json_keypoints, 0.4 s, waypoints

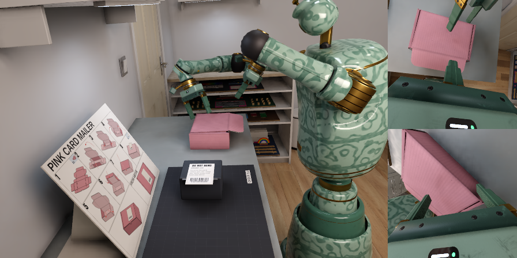R 553 -133 94, -31 28 -91, 66 -62 -42, 110. L 387 -110 175, 54 -4 -84, -7 -100 0, 0. Base. Camera 463 1157 546, 9 -92 -37, -100 -7 -7
{"right": {"points": [591.0, -166.1, 203.1, 510.5, -92.4, 121.4, 596.4, -173.0, 67.0]}, "left": {"points": [322.1, -105.6, 275.7, 386.7, -120.4, 175.2, 388.0, -100.5, 175.1]}, "base": [0.0, 0.0, 0.000]}

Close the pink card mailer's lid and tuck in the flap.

{"right": {"points": [590.4, -166.3, 203.6, 509.8, -92.6, 121.8, 595.9, -173.0, 67.4]}, "left": {"points": [298.8, -103.4, 283.4, 363.8, -117.5, 183.0, 365.2, -97.5, 183.1]}}
